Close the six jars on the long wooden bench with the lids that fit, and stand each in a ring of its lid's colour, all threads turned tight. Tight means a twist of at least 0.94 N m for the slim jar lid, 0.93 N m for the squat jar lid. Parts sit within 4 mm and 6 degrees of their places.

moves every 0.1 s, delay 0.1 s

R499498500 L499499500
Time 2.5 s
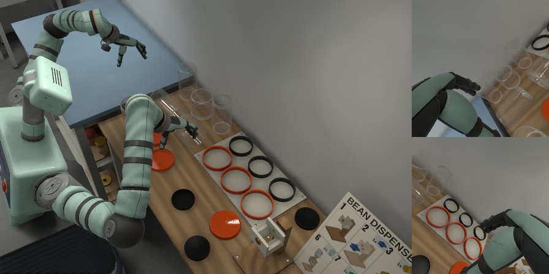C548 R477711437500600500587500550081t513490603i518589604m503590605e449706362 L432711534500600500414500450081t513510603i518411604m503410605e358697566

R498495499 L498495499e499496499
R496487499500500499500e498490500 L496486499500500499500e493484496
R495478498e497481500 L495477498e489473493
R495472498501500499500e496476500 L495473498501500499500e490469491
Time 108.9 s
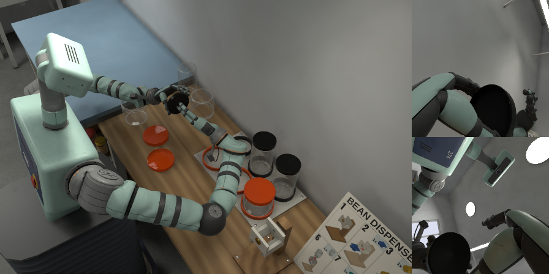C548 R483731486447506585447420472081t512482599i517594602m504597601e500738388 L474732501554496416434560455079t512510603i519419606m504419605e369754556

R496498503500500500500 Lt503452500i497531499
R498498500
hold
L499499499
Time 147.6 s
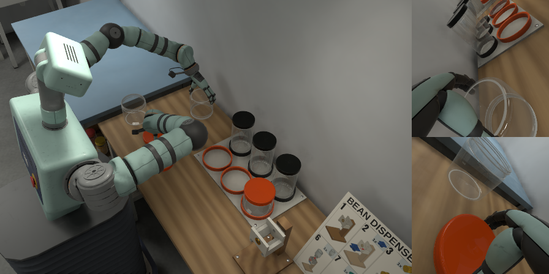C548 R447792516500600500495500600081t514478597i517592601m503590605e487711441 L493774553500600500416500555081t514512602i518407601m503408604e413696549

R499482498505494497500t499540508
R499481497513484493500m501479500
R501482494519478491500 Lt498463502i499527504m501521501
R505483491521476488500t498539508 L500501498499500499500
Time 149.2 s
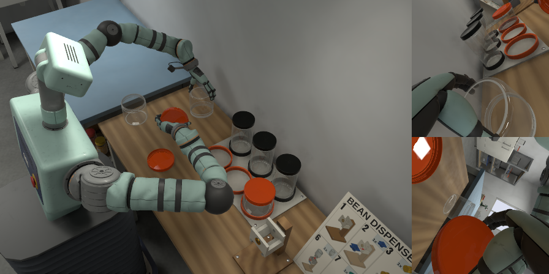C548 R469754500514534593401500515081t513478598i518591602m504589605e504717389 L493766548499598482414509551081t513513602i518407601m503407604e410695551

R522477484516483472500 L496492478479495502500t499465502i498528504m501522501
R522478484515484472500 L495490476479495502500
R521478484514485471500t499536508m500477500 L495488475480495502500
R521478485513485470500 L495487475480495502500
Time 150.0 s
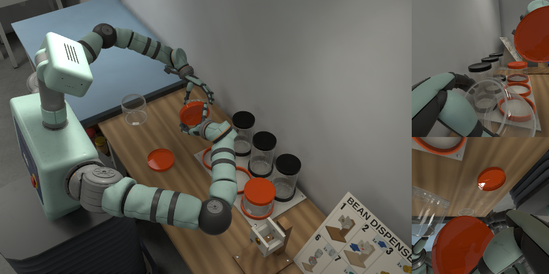C548 R488734486475496597439578488081t513478598i518591602m504589605e502713374 L490756526502570428407527524081t513513602i518407601m503407604e403701557

R521480485507486468500 L495483478480495504500
R519481486505486467500 L495485479480495504500
R517482488503487467500t499535508 L496486480480494504500t499467502i498529504m502523501
R515483491502488467500 L496487482481494504500
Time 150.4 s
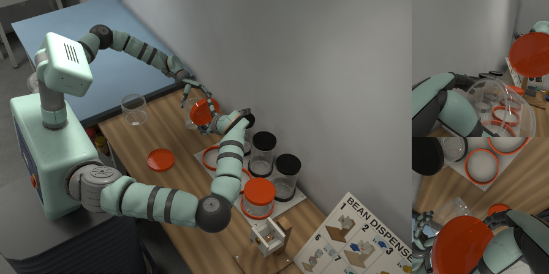C548 R498726479454504589486598489081t513478598i518591602m504589605e501704371 L489749515505545411404527508081t513513602i518407601m503407604e399704559

R512486493500489466500 L495488483481494504500
R507489495497489466500 L495489484480494505500
R503492499495490468500t500534508 L496490485480494505500t498468502e496515502
R498496504495493472500 L496492486481494506500
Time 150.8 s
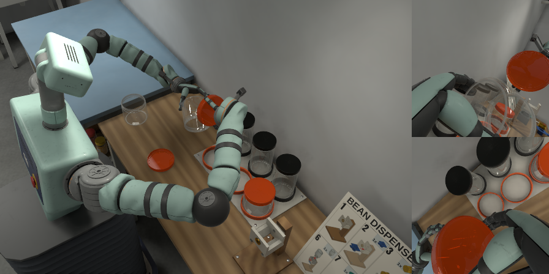C548 R503721475447530579539592491081t513478598i518591602m504589605e499696371 L487743507512518402402520491081t513513602i518407601m504407604e395710562

R494500507496495480500 L496493487481493506500
R493503509498498490500 L496494489481493506500
R494504507499500497500 L496496490481494506500
L497496492481494507500
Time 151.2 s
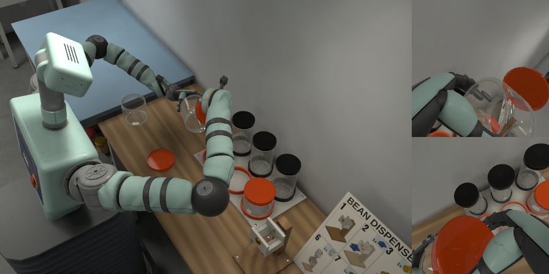C548 R502722478453550573565575490081t513478598i518591602m504589605e499691375 L486739502522491403403506477081t513513602i518407601m504407604e392718563

R498499500500500500500t499533508m500476500 L497497494482494507500
L497498496483494507500
L497499500483494508500
L498500503482495508500
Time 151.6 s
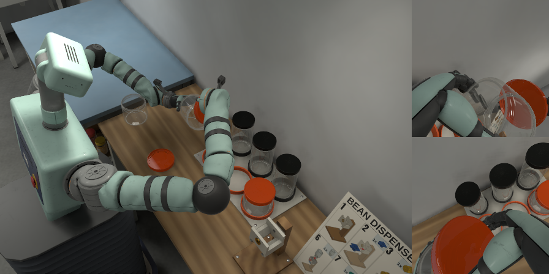C548 R502723479453551572566575490081t513478598i518591602m504589605e500692376 L486738500533468411406488469081t513513602i518407601m504407604e388728562

L499501504483495507500
L500501505485495507500
Rt499532508 L501500503490496506500e501502499
L502497498495498503500t499469502i498530504m501524501
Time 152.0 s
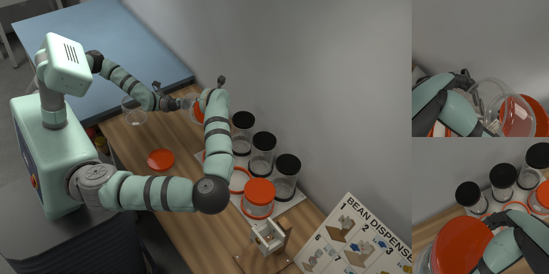C548 R502723479453551572566575490081t513478598i518591602m504589605e500692376 L486738502544451425411469468081t513513602i518407601m504407604e386734561

L501495496
L500497497
hold
hold
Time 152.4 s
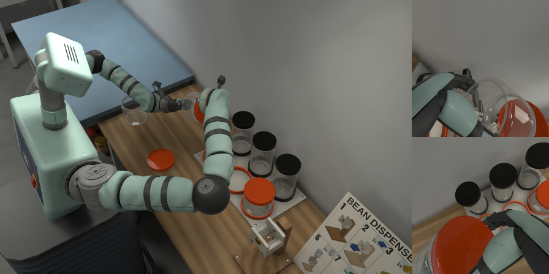C548 R502723479453551573566575490081t513478598i518591602m504589605e500692376 L487738502547449428412465468081t513513602i518407601m503407604e387734561

Rt499531507
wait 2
L499497500
R498499500
hold
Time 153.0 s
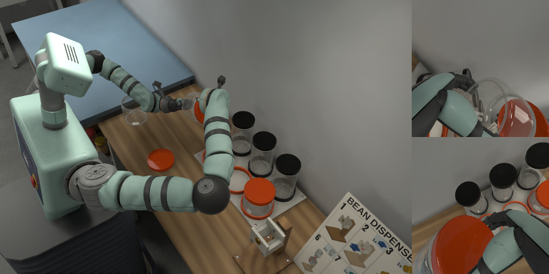C548 R501723479453551573566575490081t514478598i518591602m503589605e500692376 L487737502547449428412465468081t513513602i518407601m503407604e387733561

Rt497529507m501474500
hold
R499499500 Li498531504m502525501
R498502503501500500500
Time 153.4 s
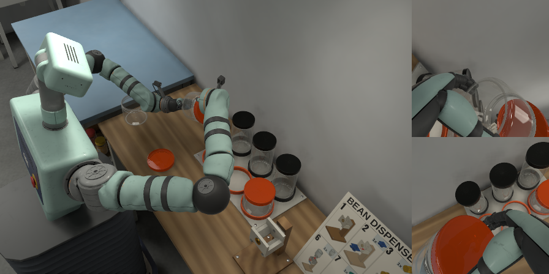C548 R501723479453551572566575490081t514478598i518591602m504589606e500692376 L487737502547449428412465468081t513513602i518407601m503407604e387733561

R497505506502501501500
R497506508503501501500
R497506507503501501500
R497503504502501501500
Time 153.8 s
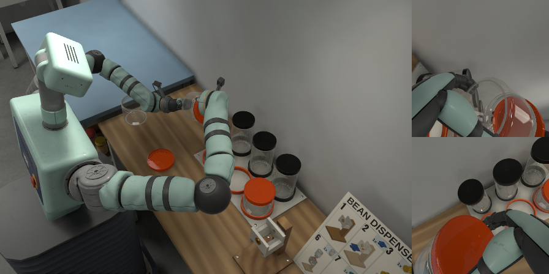C548 R501726482453548575565576492081t514478598i518591602m504589606e500693377 L487737502547449428412465467081t513513602i518407601m503408604e387733561

hold
hold
hold
R499499500
R500499501500499500500
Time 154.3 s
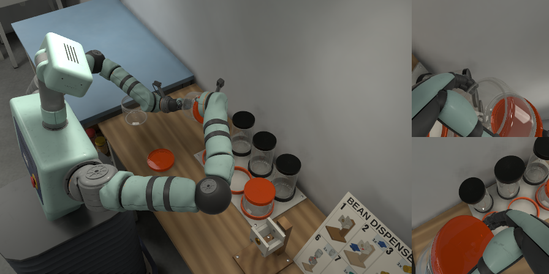C548 R500726483454547575564577492081t514478598i518591602m504589606e501694377 L487737502547449428412465467081t513513602i518407601m503408604e387733561

R499500502
R497501503
R495502504
R495502505
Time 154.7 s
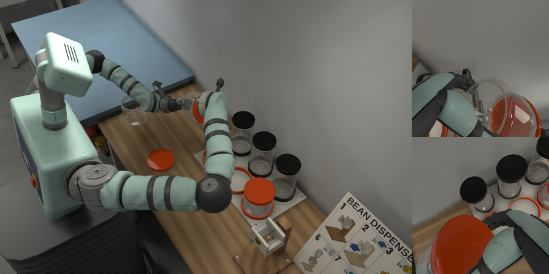C548 R500727484453546575564577493081t514478598i518591602m504589606e501695378 L487737502547449428412465467081t513513602i518407601m503408604e387733561

R496501504
hold
R498499500
hold
hold
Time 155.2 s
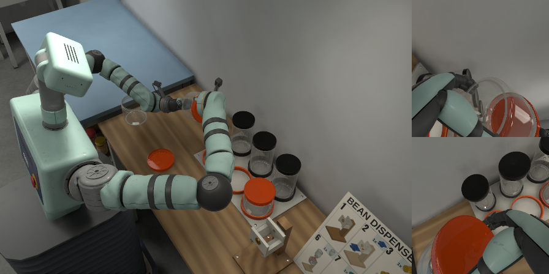C548 R499728485453547575564577492081t514478598i518591602m504589606e501695380 L487738502547449428412465467081t513513602i518407601m503408604e387733561

R498499500494506508500
R497498499487512518500
R497498499481519527500
R496498500477523533500
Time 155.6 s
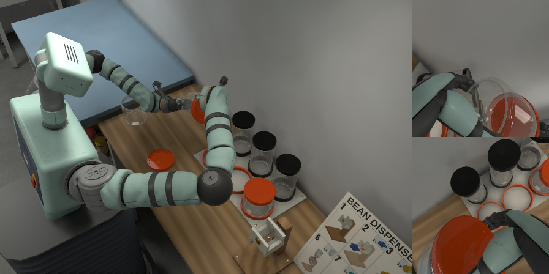C548 R498728485454548575547585475081t513478598i519591602m504589606e502694383 L487737502547449428412465468081t514513602i517407601m503408604e387733561

R496497500475525536500
R496497500474526537500
R496496500474526537500 Lt496468502i499532504
R497496500475525537500
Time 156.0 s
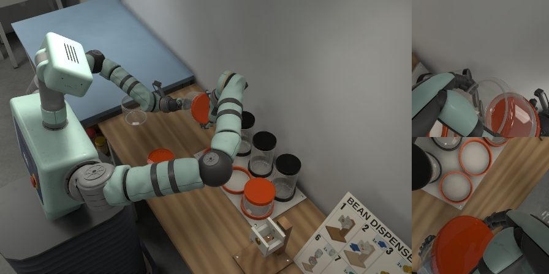C548 R498728485455552573483575436081t512478598i519591602m504589606e502693396 L487738502547449428412465468081t515513602i517407601m503408604e387733561

R497497501475525536500
R498497501475526536500e500514518
R499497501475526536500
R499497501476525537500
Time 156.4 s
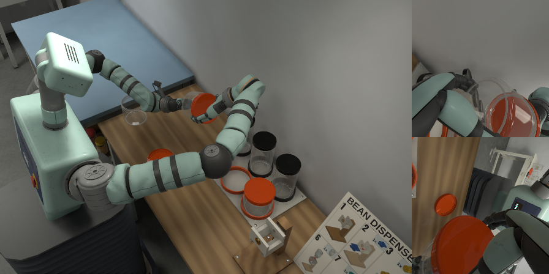C548 R497727486454554570427522435081t512478598i519591602m505589606e502697405 L487738502547449428412465468081t515513602i518407601m503408604e387733561

R499497501476525537500
R500498501475526536500t500529507i498475503m499474500
R500498501475526536500e503519483
R500499501476526537500
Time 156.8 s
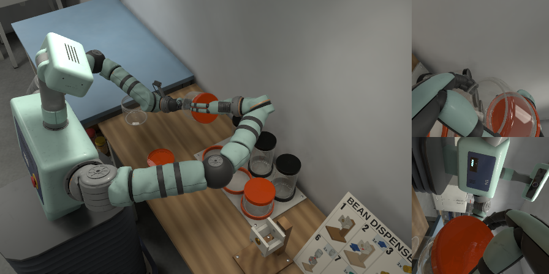C548 R497726487451555568414457472081t512478598i518591602m504589606e504707404 L487738502547449428412465468081t515513602i518407601m503408604e387733561

R501499501476526537500
R501499501475526536500 Lt495468502i499532504m502524501
R501500500475526537500
R501501500475526537500e497496467
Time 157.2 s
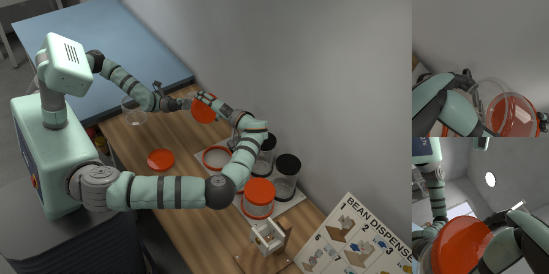C548 R498726488448552567450417526081t513478598i518591602m503589606e504712391 L487738502547449428412465468081t514513602i518407601m503408604e387733561

R501500500475525537500
R500500500475526537500 L499498499500500499500
R500501500475526536500
R500501499475526536500
